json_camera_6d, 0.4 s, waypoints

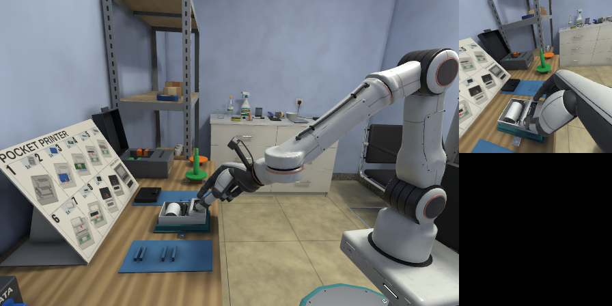R -84 139 715, -73 66 17, -5 -30 95, 31, tips 24 30 177, 23 103 178, 9 62 105, -14 57 94, -30 56 85. Camera 426, 4 -95 -30
{"arm": {"position": [-0.084, 0.139, 0.715], "rotation": [-0.677, -0.693, -0.248, -0.048, -0.295, 0.954], "gripper": 0.031, "thumb": [0.024, 0.030, 0.177], "index": [0.023, 0.103, 0.178], "middle": [0.009, 0.062, 0.105], "ring": [-0.014, 0.057, 0.094], "little": [-0.030, 0.056, 0.085]}}

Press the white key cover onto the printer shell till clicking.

{"arm": {"position": [-0.084, 0.145, 0.717], "rotation": [-0.694, -0.676, -0.248, -0.053, -0.295, 0.954], "gripper": 0.031, "thumb": [0.017, 0.030, 0.177], "index": [0.019, 0.104, 0.178], "middle": [0.009, 0.062, 0.105], "ring": [-0.014, 0.057, 0.094], "little": [-0.029, 0.055, 0.085]}}
